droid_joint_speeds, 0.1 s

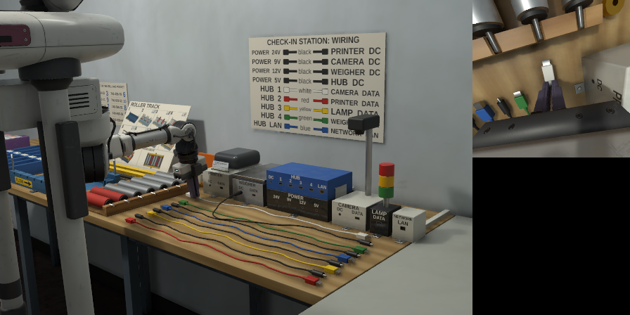R joints -63 80 83 70 -77 -84 -94, 828 301 19, 16 1 -99, 99 -4 16, 6. Torso joints 606. Base. Camera -360 -1030 523, 71 67 -21, 68 -73 -4

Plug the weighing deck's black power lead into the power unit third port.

[0.00, 0.00, 0.00, 0.00, 0.00, 0.00, 0.00, 1.00, 0.000, 0.000, 0.000, 0.00]
